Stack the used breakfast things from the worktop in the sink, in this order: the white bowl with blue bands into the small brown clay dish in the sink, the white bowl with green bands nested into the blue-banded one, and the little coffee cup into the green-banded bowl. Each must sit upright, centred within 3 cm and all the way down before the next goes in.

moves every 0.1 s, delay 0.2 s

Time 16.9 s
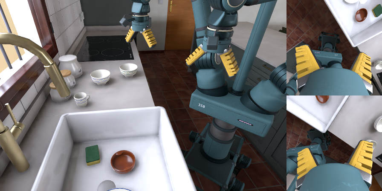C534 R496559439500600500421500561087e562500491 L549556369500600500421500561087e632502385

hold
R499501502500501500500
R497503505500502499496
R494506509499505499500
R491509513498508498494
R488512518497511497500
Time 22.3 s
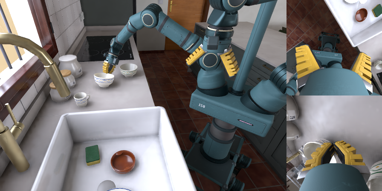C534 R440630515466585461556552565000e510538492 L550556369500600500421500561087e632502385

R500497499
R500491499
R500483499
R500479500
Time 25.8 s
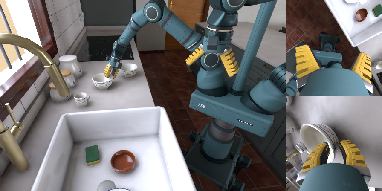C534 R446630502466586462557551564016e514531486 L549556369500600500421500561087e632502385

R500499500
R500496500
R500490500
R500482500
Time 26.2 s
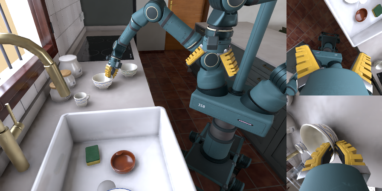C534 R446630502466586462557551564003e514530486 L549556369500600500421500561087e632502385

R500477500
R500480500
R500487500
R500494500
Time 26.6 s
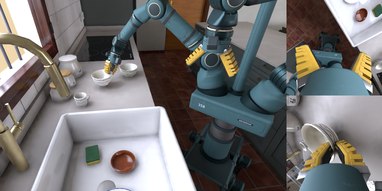C534 R446622502466586462558551564003e517527486 L549556369500600500421500561087e632502385

hold
hold
R501499496
R503498490
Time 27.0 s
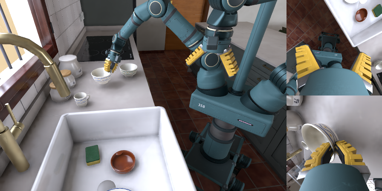C534 R446620502466586462558551564003e518525486 L549556369500600500421500561087e632502385

R506496481
R509495473
R512493463
R514492455499499500500
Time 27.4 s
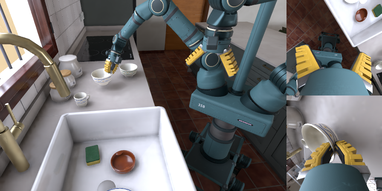C534 R448619496466586462558551564003e520523484 L549556369500600500421500561087e632502385

R516492449
R516493449
R517493446
R517494446499500501500
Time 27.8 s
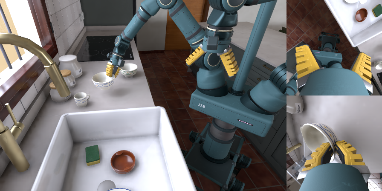C534 R454617476466586462557551564003e527516481 L549556369500600500421500561087e632502385

R516496448
R516498448499499500500
R517501448
R518504447499499500500
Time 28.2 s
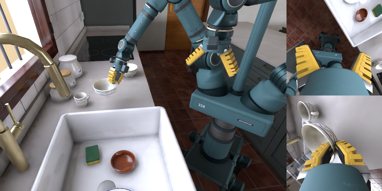C534 R461615453465585461557552564003e534510477 L549556369500600500421500561087e632502385

R517509449
R516512452
R512511467
R506507483499500501500
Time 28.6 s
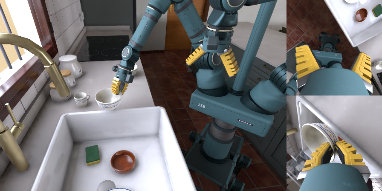C534 R469618430466585461556552564003e534510471 L549556369500600500421500561087e632502385

R504505490
R503505491
R504506489499499500500
R503505489e488510516
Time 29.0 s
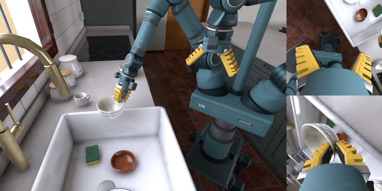C534 R472622422465585460556553564003e530512470 L549556369500600500421500561087e632502385

R504504490e487512520
R503504491e489512516
R506511484
R510523474
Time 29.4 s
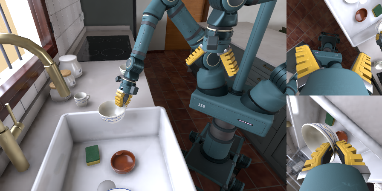C534 R474625418466585460556553564003e525516475 L549556369500600500421500561087e632502385

R512532468e466538500
R512537468
R514541469499499501500
R514543474
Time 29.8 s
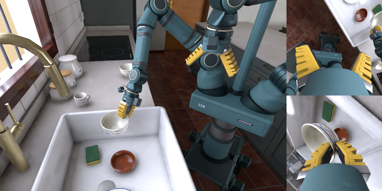C534 R478636407466585460556553564003e515528478 L549556369500600500421500561087e632502385

R512541478
R510536483
R507526488499499501500e487533495
R505517493e492524498
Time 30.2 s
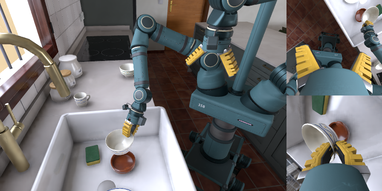C534 R483654396466585459555553564003e502549473 L549556369500600500421500561087e632502385

R504510496e496513498
R502504498e498507500
Re499503501
hold
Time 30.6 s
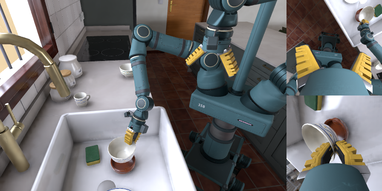C534 R485661393465584458555554564003e498559471 L549556369500600500421500561087e632502385

hold
R500503500
R500508500
R499515500499500500500
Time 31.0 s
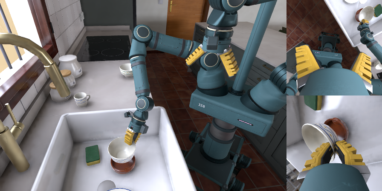C534 R485662393465584458554554564003e497560471 L549556369500600500421500561087e632502385

R499519500
R500519500
R500516500
R501512500
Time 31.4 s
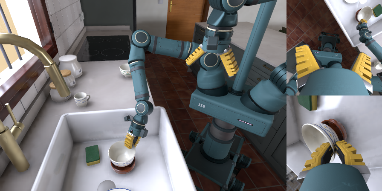C534 R485669392466584458555554564003e496566471 L549556369500600500421500561087e632502385

R501509500499500500518
R500505500
hold
hold
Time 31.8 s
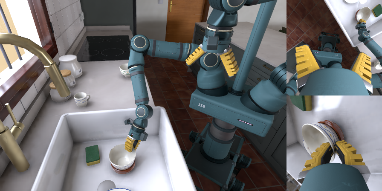C534 R485674392466584458555554564003e495571471 L549556369500600500421500561087e632502385

hold
hold
hold
hold
R501496501
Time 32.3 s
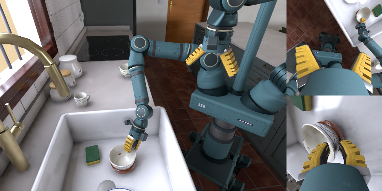C534 R485674392466584457555555563026e495572471 L549556369500600500421500561087e632502385

R502491503
R503483505
R505475507
R506465508e509466509
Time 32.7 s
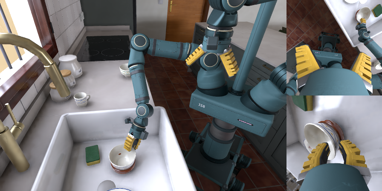C534 R485671393466584457555555563026e495570472 L549556369500600500421500561087e632502385

R506458509e513458510
R505453512e519450510
R503450515e525445510
R503452520501499499500e531445512
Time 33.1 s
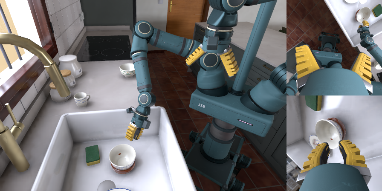C534 R488655397466584457555555563026e499556475 L549556369500600500421500561087e632502385

R503455526e536446514
R502458533
R501464537
R501468542
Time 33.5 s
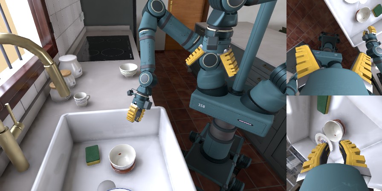C534 R489634407466584458554554564026e512532481 L549556369500600500421500561087e632502385

R501473544
R500481539500499500500
R499488532
R499491529
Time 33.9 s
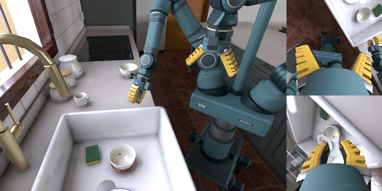C534 R490621425466584458554554564026e532514488 L549556369500600500421500561087e632502385

R499492527501500500503
R500493525
R500494522
R499495522
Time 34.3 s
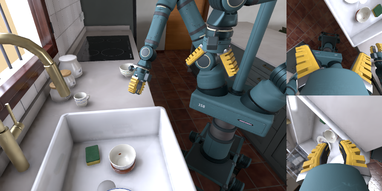C534 R490617437467584458554554565026e541509493 L549556369500600500421500561087e632502385

R499496522
R499496521
R500498519500500499500e509494495
R501499518e507489477
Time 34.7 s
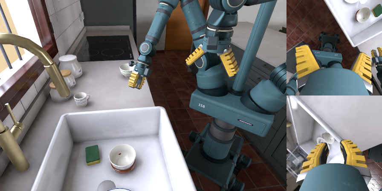C534 R490615447467585458554553565032e547507497 L549556369500600500421500561087e632502385

R499498516e506489471
R498496516500499501500
R499496517
R499497526
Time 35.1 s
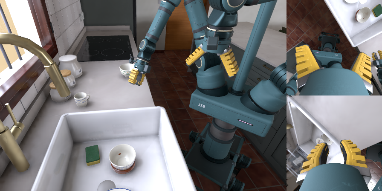C534 R489614454468585458554553565032e551503490 L549556369500600500421500561087e632502385

R499498541501500500500e503498498
R499497551e503500506
R499497554
R499499553
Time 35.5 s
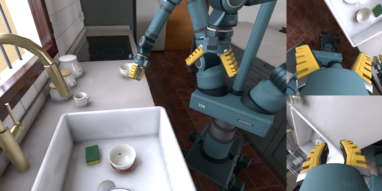C534 R489612468467585458553553566032e553501485 L549556369500600500421500561087e632502385

R499501554
R499501553
R499501553501499500500e494508518
R499501555e491510517
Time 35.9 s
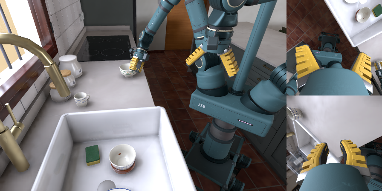C534 R488612491468585458553553566032e552503492 L549556369500600500421500561087e632502385

R498501556
R498502556
R499502554
R499501552501500500500
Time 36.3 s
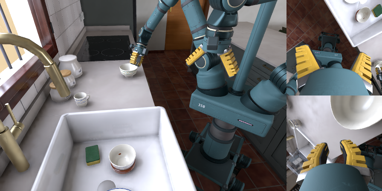C534 R488612515468585458552553567032e549507500 L549556369500600500421500561087e632502385

R499501550
R499501544
R499500536
R500499525
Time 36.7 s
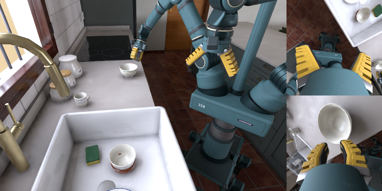C534 R487613537468585459552552568032e546514510 L549556369500600500421500561087e632502385

R500500517501500500500
R500500509
hold
R500500500
